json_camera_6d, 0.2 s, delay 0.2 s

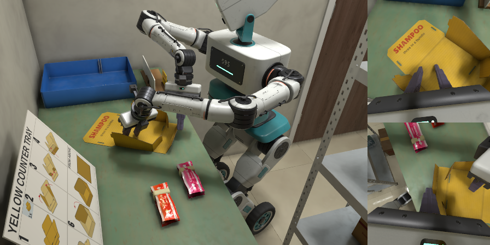R -13 14 1175, -7 95 31, -98 -13 17, 0. L -205 48 1183, -33 48 81, 79 -33 52, 40. Base. Camera 748, 3 -81 -58
{"right": {"position": [-0.013, 0.014, 1.175], "rotation": [-0.203, 0.286, -0.937, -0.977, -0.129, 0.172], "gripper": 0.000}, "left": {"position": [-0.205, 0.048, 1.183], "rotation": [-0.516, -0.812, 0.273, 0.790, -0.327, 0.519], "gripper": 0.040}, "base": [0.000, 0.000, 0.000]}

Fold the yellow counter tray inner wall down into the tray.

{"right": {"position": [-0.026, 0.009, 1.174], "rotation": [-0.203, 0.287, -0.936, -0.976, -0.137, 0.169], "gripper": 0.000}, "left": {"position": [-0.204, 0.057, 1.189], "rotation": [-0.521, -0.805, 0.284, 0.791, -0.330, 0.515], "gripper": 0.040}, "base": [0.000, 0.000, 0.000]}
